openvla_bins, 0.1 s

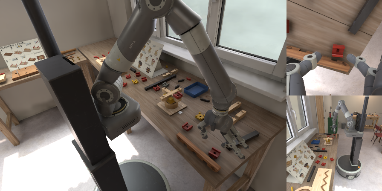R 334 207 784, 12 80 58, 76 30 -57, 65, tips 0 -45 175, 30 122 160, 0 43 178, -30 122 160. Base. Camera 754, -11 -81 -58

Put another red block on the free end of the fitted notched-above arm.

130 135 129 128 131 131 110 128 128 128 128 128 128 128 128 128 128 128 128 128 128 128
